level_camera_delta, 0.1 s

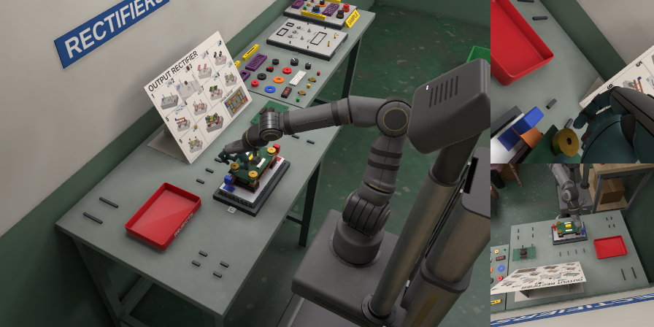R -31 923 906, 1 100 0, -91 0 42, 21, tips 14 16 91, 14 63 92, 5 36 62. Base. Camera 1032, 0 71 71, 100 0 0

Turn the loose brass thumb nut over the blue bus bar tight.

R499502501500430500501t499500500i500500500m500500500 B500500500
